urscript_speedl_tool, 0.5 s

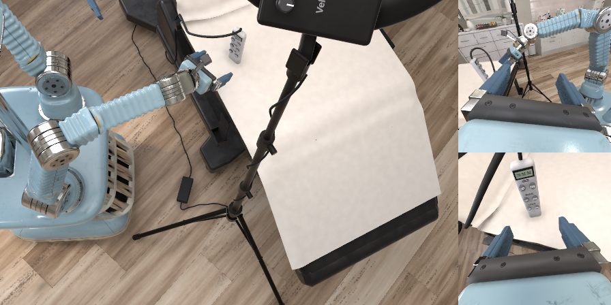R 73 1298 726, 56 53 64, 75 1 -66, 94. L -214 1200 851, 49 13 -86, -85 30 -44, 94. Camera 2181, 8 94 33, 100 -9 0

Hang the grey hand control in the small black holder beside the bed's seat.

speedl(in_tool([-0.001, -0.002, 0.009, -0.01, 0.00, 0.00]), a=5) # right
rq_move(0) # right
speedl(in_tool([0.000, 0.000, 0.000, 0.00, 0.00, 0.00]), a=5) # left
rq_move(0) # left
